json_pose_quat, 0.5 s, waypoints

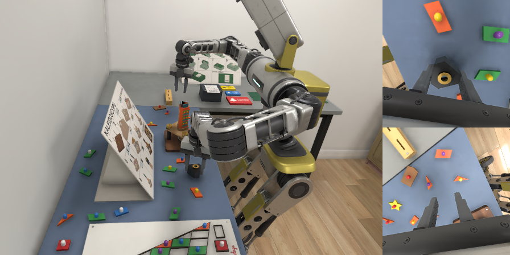R 340 -396 151, 0 0 -100, -94 34 0, 34. L 322 94 33, 0 0 -100, 92 -39 0, 48. Base. Camera 489 899 675, -15 -86 -49, -99 12 9
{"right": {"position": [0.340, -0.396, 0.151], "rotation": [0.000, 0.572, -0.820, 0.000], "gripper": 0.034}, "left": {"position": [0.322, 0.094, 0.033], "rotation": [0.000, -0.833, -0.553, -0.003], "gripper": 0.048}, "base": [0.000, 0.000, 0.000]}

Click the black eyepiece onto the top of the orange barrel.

{"right": {"position": [0.340, -0.396, 0.150], "rotation": [0.001, 0.571, -0.821, 0.000]}, "left": {"position": [0.326, 0.043, 0.133], "rotation": [-0.002, -0.869, -0.494, -0.003], "gripper": 0.038}, "base": [0.000, 0.000, 0.001]}
